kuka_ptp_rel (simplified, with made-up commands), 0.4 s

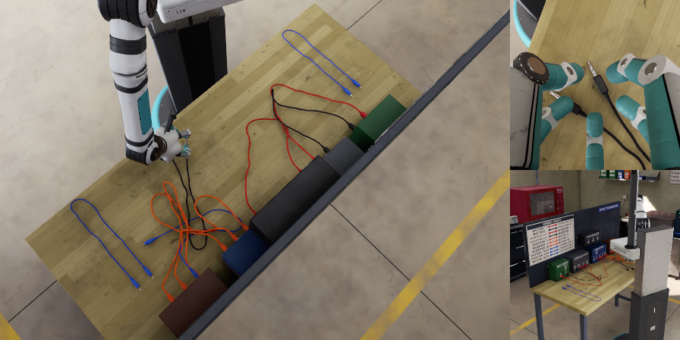R joints 33 61 97 10 52 -32, 413 -184 112, -33 38 -86, 92 -9 -39, 45, tips 0 -31 146, 29 -10 146, 18 24 147, -18 25 146, -30 -9 147. Torso joints 932. Base. Camera 952 -174 1351, -27 15 -95, 37 93 4

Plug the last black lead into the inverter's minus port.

PTP_REL {A1 -1.33, A2 4.29, A3 -6.34, A4 -3.33, A5 6.57, A6 -12.49}
GRIP(45.3)
